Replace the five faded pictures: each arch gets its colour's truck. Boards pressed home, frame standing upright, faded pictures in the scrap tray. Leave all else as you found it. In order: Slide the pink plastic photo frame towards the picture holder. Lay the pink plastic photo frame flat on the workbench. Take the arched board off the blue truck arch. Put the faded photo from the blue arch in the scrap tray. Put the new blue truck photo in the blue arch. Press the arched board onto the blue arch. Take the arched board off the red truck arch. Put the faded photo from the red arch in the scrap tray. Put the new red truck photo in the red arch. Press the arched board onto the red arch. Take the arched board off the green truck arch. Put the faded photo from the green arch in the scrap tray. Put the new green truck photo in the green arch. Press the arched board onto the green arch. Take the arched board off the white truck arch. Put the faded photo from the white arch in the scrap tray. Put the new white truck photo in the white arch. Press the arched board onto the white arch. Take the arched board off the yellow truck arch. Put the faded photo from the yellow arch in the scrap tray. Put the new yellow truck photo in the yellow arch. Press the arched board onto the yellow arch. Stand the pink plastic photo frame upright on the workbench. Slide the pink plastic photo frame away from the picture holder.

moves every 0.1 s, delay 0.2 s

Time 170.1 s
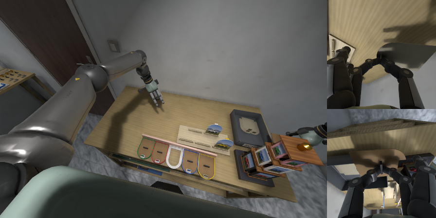C551 R675652312476597507472500404000t500490644i523578645m500508646r477584643e635556262 L487641398533594497472512595000t500506643i523423645m500491644r477422645e435557331 E511550

hold
hold
hold
hold
hold
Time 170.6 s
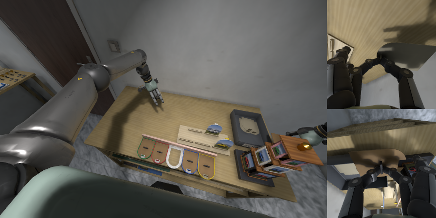C551 R675652312476597507472500404000t500490644i523578645m500508646r477584643e635555262 L487641399533594498471512595000t500506643i523423645m500491644r477422645e437556331 E511550

hold
hold
B501498497
B502492488
B504483475
B505473462
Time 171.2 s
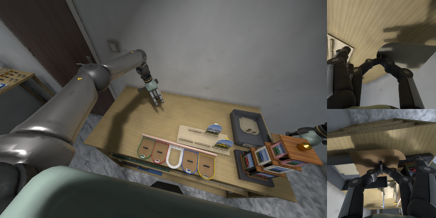C551 R675652312476597507472500404000t500490644i523578645m500508646r477584643e635556262 L487641399533594498471512595000t500506643i523423645m500491644r477422645e438556331 E511550

B506465450
B507459441
B508454433
R499498498501500501500 Lt500483490m500523488 B509451429
B508450427
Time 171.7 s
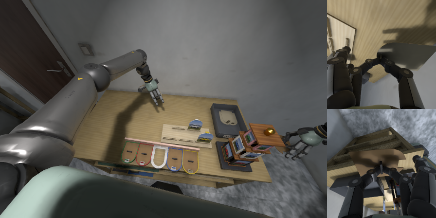C551 R676652312477597506472500404000t500490644i523578645m500508646r477584643e635556262 L487641398533594498472512595000t500506643i523423645m500491644r477422645e438556331 E511550

B508450426
L499499496 B508453429
R496497497500500499500 B508454431
R496497498 B507459440
R496498499 B506466451
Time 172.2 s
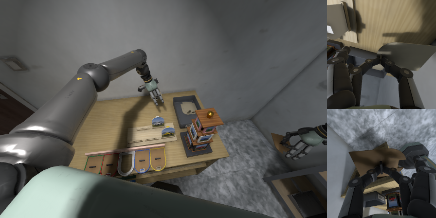C551 R675652312475597507472500404000t500490644i523578645m500508646r477584643e634556262 L486641398533594498472512595000t500506643i523423645m500491644r477422645e436556331 E511550

B505473460
B503483474
B502492487
hold
hold
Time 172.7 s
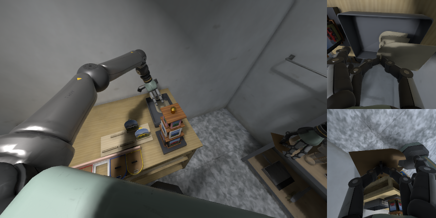C551 R674652312475597507472500404000t500490644i523578645m500508646r477584643e633555262 L485641398532595498471512595000t500506643i523423645m500491644r477422645e435556331 E511550

hold
hold
hold
hold
hold
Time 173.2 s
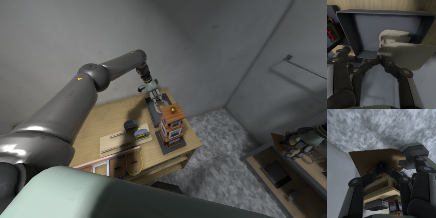C551 R676652312476597507472500404000t500490644i523578645m500508646r477584643e635556262 L487641398533594498471512595000t500506643i523423645m500491644r477422645e438556331 E511550

hold
hold
L499510497
L501522497501500501500
L501533497
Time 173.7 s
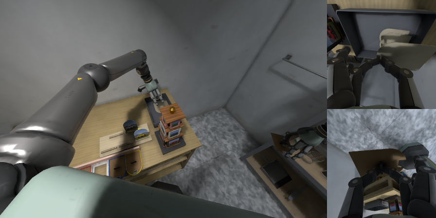C551 R675652312476597507472500404000t500490644i523578645m500508646r477585643e635556262 L487641398533594498471512595000t500506643i523423645m500491644r477422645e437556331 E511550

L501539497501499501500
L501542496501499501500
L500541497501499501500
L500538497501499501500
L500533496
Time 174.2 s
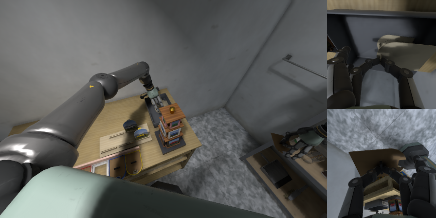C551 R675652312476597507472500404000t500490644i523578645m500508646r477585643e635556262 L487659398531595499471510595000t500506643i523423645m500491644r477422645e443566330 E511550

L500522497
L499513497
L499506497
L498502497
hold
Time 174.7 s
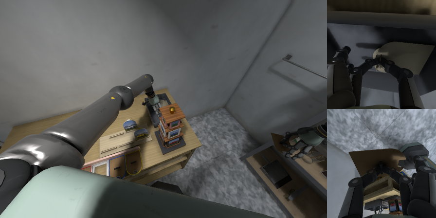C551 R675652312476597507472500404000t500490644i523578645m500508646r477585643e634556262 L488675398530595500470510595000t500505643i523423645m500491644r477422645e456577327 E511550

L498501497500500501500
hold
hold
L498501496t500488493m500519491
L498502496t500496498m500507498
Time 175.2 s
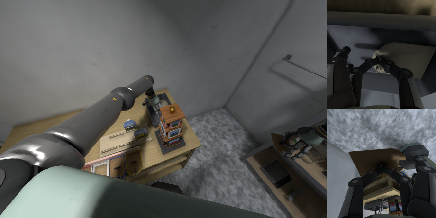C550 R675652313476597507472500404000t500490644i523578645m500508646r477585643e634556263 L488675398530596500470509595000t500505642i523423645m500490645r477422645e457577326 E511550

Lt500501500m500500501
Lm500500499
Lt500502500m500501499
Lm500501499
Lt500505501m500499499
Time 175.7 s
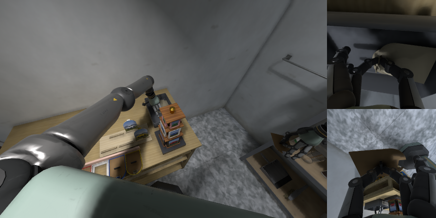C551 R675652312476597507472500404000t500490644i523578645m500508646r477585643e634556263 L488676398530596500470509595000t500505642i523423645m500488646r477422645e457578326 E511550

L498498496t500513502i500492496m500493500r500492496
L498489496t500522503i500484491m500487501r500486492e491492504
L499477497t500524502i500483491m500489501r500483490e477481509
L498464497t500515502i500484490m500494501r500487491e469473511
L495458494499499499500t500504501i500489492m500499501r500488492e466473507
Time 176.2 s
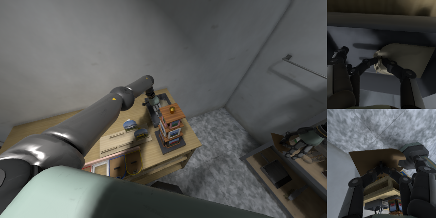C551 R675652312476597507472500404000t500490644i523578645m500508646r477585643e634556262 L488675398529596500470509595014t500514643i523416642m500482645r477416642e455576327 E511550

L484460487496493493500i500493494r500492493
L472468479493487486500t500497500m500501500r500494495
L460478474488482479500
L454488471484479475500i500498498
L453495470482479474500r500499499
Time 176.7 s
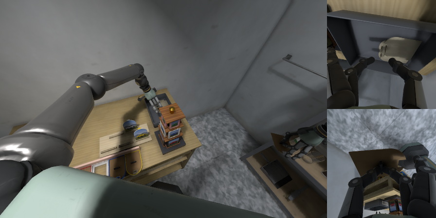C551 R675652312476597507472500404000t500490644i523578645m500508646r477585643e634556262 L482656394538592499461516591032t500526645i523399631m500476647r477400631e425565329 E511550

L454498470480481474500
L455500469477482475500
L455501469476484475500
L456502469475486475500
L456502469473488475500e503511498
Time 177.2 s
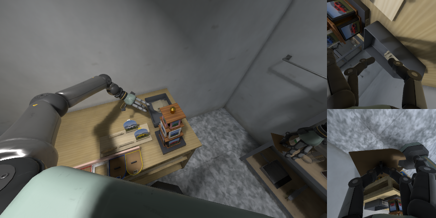C551 R675652312476597507472500404000t500490644i523578645m500508646r477585643e635556263 L460651379576565494450564559031t500525645i523397629m500477646r477398629e394576312 E511550

L458501471473491477500e509507504
L460499473475493479500
L464497475482496484500
L469496477490499491500
L481497484
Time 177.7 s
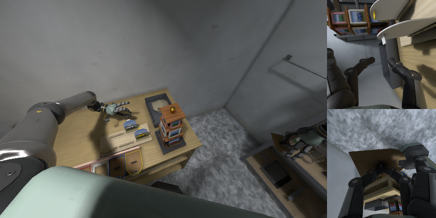C551 R675652312476597507472500404000t500490644i523578645m500508646r477585643e635556263 L437651363597523491478597511031t500525645i523397629m500477646r477398629e392581308 E511550

L492499492
hold
hold
hold
hold
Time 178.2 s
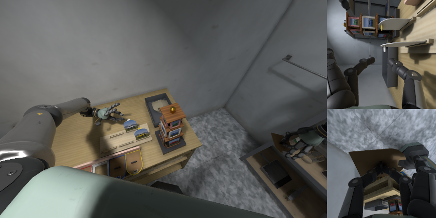C550 R676652313476597507472500404000t500490644i523578645m500508646r477585642e635556263 L428650357599514491486599502031t500525645i523397629m500477646r477398629e389582306 E511550

L500499499
L501498500
hold
hold
hold
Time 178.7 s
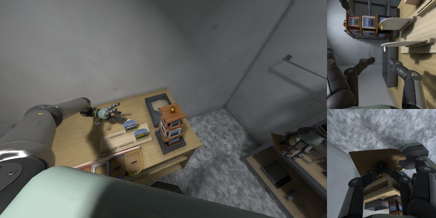C550 R676652312476597507472500404000t500490644i523578645m500508646r477585642e635556263 L428650357599514490486599502031t500525645i523397629m500477646r477398629e390582306 E511550

L508503494500499500500t500499500m500501500
L516506490500498500500t500496500m500504500
L517507489500498499500t500495500
L515506489499498500500t500495500m500505500
L513504492t500495500m500505500
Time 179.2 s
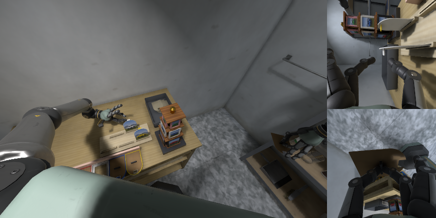C551 R675652312476597507472500404000t500490644i523578645m500508646r477585642e635556263 L433652355599514492486599501027t500523645i523397629m500479646r477398629e388583305 E511550

L510501496500500500500t500495500m500505500
Lt500495500m500505500
Lt500495500m500505500
Lt500495500m500505500
L500499498t500495500m500505500
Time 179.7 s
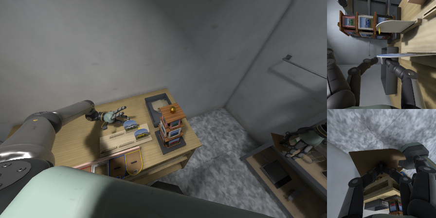C551 R675652312476597507472500404000t500490644i523578645m500508646r477585642e635556263 L438653353599514493486599501014t500516645i523397629m500485646r477398629e388587302 E511550

Lt500495500m500505500
Lt500495500m500505500
Lt500495500m500505500
Lt500499499m500502499
Lt500497498i500502502m500507497r500501501
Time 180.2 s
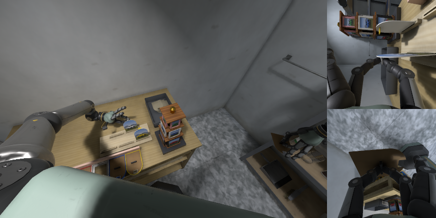C550 R675652312476597507472500404000t500490644i523578645m500508646r477586642e635556263 L438653353599514493486599501002t500511645i523397629m500491647r477398629e388587302 E511550

Lt500494497i500506505m500512494r500503503
L500496499t500492496m500513494r500506505
L500492499t500491496i500506505r500506505
L500488499i500506505r500506505e493496495
L500485498i500506505r500506505e489494492
L499483498t500492497i500507505r500507505e487493490
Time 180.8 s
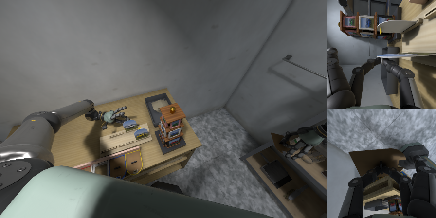C551 R675652312476597507472500404000t500490644i523578645m500508646r477586642e635556263 L438652353599514493486599501000t500510644i523403633m500493646r477402633e387586302 E511550

L499483499i500507504r500507504e488494491
L499488499i500505503r500507504
Li500505503r500507504
Li500507504r500507504
Li500506503r500507504
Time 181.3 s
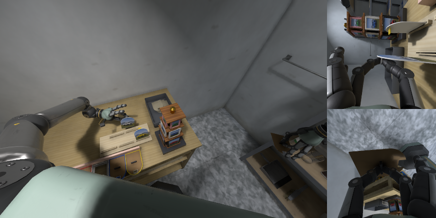C550 R675652313476597507472500404000t500490644i523578645m500508646r477586642e635556263 L438644353599514493486599501000t500509644i523412640m500493646r477412640e380583296 E511550

Rm500478488 L501495499r500507503
L500475498i500503501e488493488
L499458498i500503501e480489480
L498467498
L500487498
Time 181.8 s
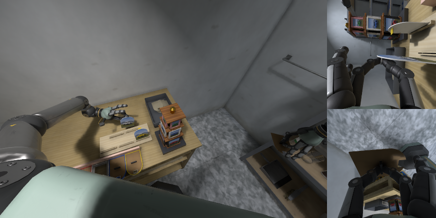C551 R675652312476597507472500404000t500490644i523578645m500508646r477586642e635556263 L438640353599514493486599500000t500509644i523419644m500493646r477422645e378582293 E511550

L501497499
hold
hold
hold
B495505505
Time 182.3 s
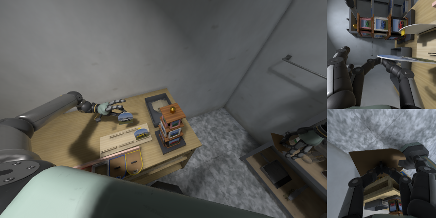C551 R675652313476597507472500404000t500490644i523578645m500508646r477586642e635556263 L438632353599514493486599501000t500509644i523422645m500493646r477423645e374580290 E511550

B486514515
B476524525
B468531533
B460538541
B456541545
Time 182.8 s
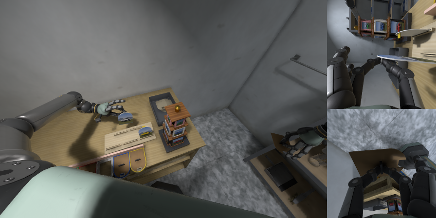C551 R674653312475597507472500404000t500490644i523578645m500508646r477586642e633555261 L437632352599514493486599500000t500509644i523422645m500493646r477423645e371580288 E511550

B454542547
B456541545
B460537542
B466532537
B473526529
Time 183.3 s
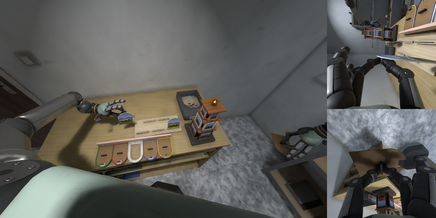C550 R676651312476597507472500404000t500490644i523578645m500508646r477586642e636556263 L438632353599514493486599501000t500509644i523422645m500493646r477423645e375580290 E511550

B482518520
B491509509
hold
hold
hold
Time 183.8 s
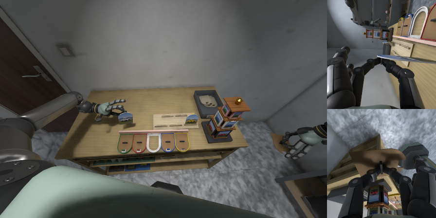C550 R676651313477597507472500404000t500490644i523578645m500508646r477586642e637556265 L439632354599513493487599501000t500509644i523422645m500493646r477423645e376580291 E511550

hold
hold
hold
hold
hold
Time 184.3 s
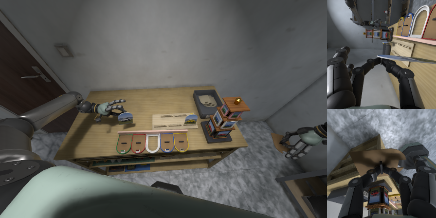C551 R675652312476597507472500404000t500490644i523578645m500508646r477586642e635556263 L438632353599514493486599501000t500509644i523422645m500493646r477423645e374580290 E511550

hold
L501503485504501502500
L501507470509502504500
L503509459517504508500e475488459
L508508454525507512500e472470459
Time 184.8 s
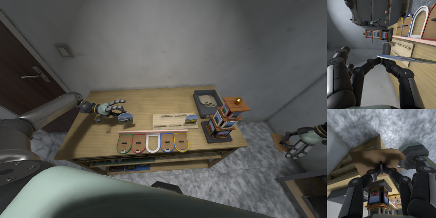C551 R675652312476597507472500404000t500490644i523578645m500508646r477586642e635556263 L438633351599515493485599503000t500509644i523422645m500493646r477423645e372581287 E511550

L516506452528510513500e477458468
L523506451529512514500
L529505454528513513500
L533505458527515513500
L537508461527517513500
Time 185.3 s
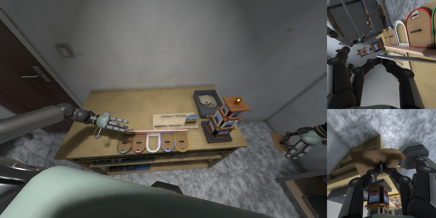C550 R676651313476597507472500404000t500490644i523578645m500508646r477586642e635556264 L445638327592539490470583547000t500509644i523422645m500493646r477423645e360564270 E511550

L541512466526519513500
L543519475525521513500
L543525487523521513500
L541532498522523513500
L537536507520524513500
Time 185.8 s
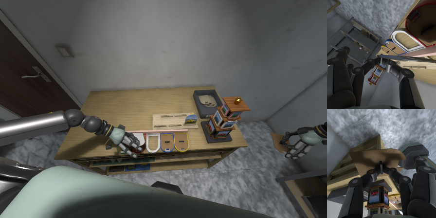C550 R675652313476597507472500404000t500490644i523578645m500508646r477586642e635556264 L466645309576565489478542588000t500509644i523422645m500493646r477423645e360566270 E511550

L527533511513516510500
L518527511506507505500
L509517505
L502506501
hold
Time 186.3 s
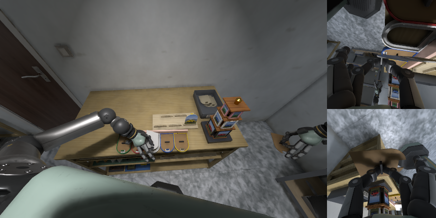C551 R675652313476597507472500404000t500490644i523578645m500508646r477586642e634556263 L482662311558580488504512599000t500509644i523422645m500493646r477423645e378596282 E511550

hold
hold
hold
L499499500
L498499500
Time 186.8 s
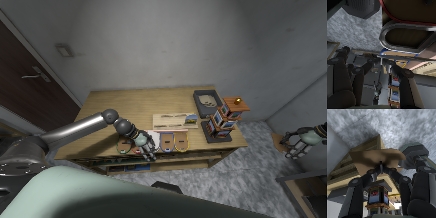C550 R675652313476597507472500404000t500490644i523578645m500508646r477586642e635556263 L484664312558581488504512599000t500509644i523422645m500493646r477423645e379598283 E511550

hold
hold
hold
L498507498501500499500
L497513497
L498513498501500499500
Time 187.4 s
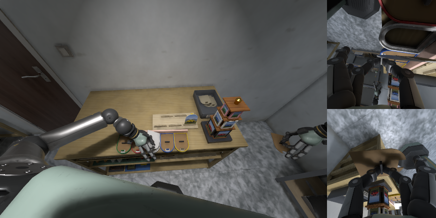C550 R675652313476597507472500404000t500490644i523578645m500508646r477586642e635556263 L483664313558580488504512599000t500509644i523422645m500493646r477423645e379597283 E511550

L500510500
L500508502500500500500
L499506505498500500500i500501500m500513494
L498506504
L496509503498499500500
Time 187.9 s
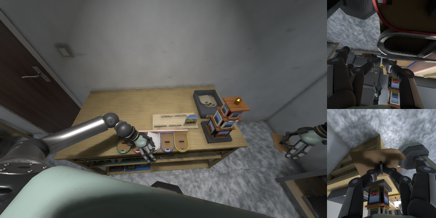C550 R675652313476597507472500404000t500490644i523578645m500508646r477586642e635556263 L483670313559580489504511599000t500509644i523422645m500493646r477423645e380599281 E511550

L496510500
L497510499
L497510498
L497509498
L498506497501500500500
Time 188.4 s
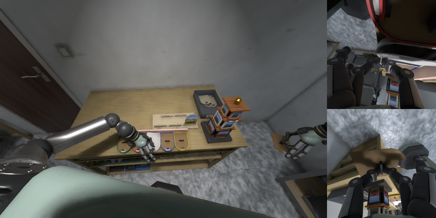C550 R675652313476597507472500404000t500490644i523578645m500508646r477586642e635556263 L482675314559579487504514599000t500508644i523423645m500493646r477423645e381601281 E511550

L496505495501500501500t500495498m500514493
L496505495
hold
hold
L496502496
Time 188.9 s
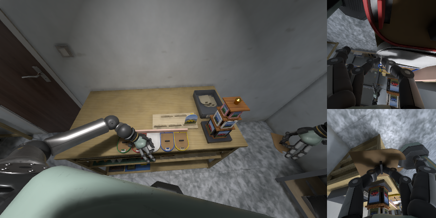C550 R675652313476597507472500404000t500490644i523578645m500508646r477586642e634556264 L481676314560579489504512599000t500508644i523423645m500493646r477423645e380601280 E511550

L496497496
L497492497500500501500
L499488498t500495498m500512494
L499491498t500497499i500499500m500510496
Lt500496499r500499500
Lm500510495
